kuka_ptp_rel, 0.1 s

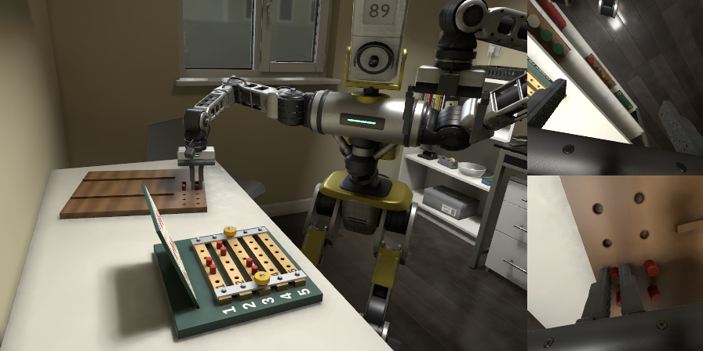R joints 83 117 -95 128 -94 80 -27, 212 -464 32, 0 0 -100, 60 -80 0, 11. L joints 149 47 -110 111 -45 101 -119, 317 192 321, 0 0 -100, 0 100 0, 110. Torso joints 288. Base. Camera 1116 202 486, -84 -41 -35, -45 89 4

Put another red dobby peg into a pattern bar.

R: PTP_REL {A1 0.09, A2 0.12, A3 0.61, A4 0.09, A5 0.40, A6 0.57, A7 -0.07}
R: GRIP(0.4)
